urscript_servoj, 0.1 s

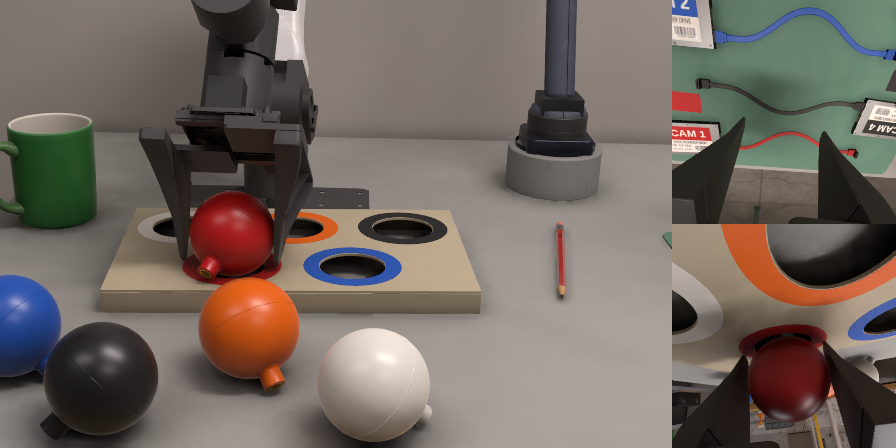R joints -5 -35 154 23 90 0, 287 -319 34, 61 -5 -79, 8 100 0, 75. L joints 2 27 72 83 92 -2, 399 295 120, -3 3 -100, 8 100 3, 75. Camera 1077 -225 354, -94 -1 -35, -2 100 2
servoj([-0.0882, -0.6094, 2.6912, 0.3958, 1.5626, -0.0045]) # right
rq_move(0) # right
servoj([0.0345, 0.4660, 1.2594, 1.4459, 1.6002, -0.0405]) # left
rq_move(0) # left

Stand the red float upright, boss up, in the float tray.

rq_move(1) # right
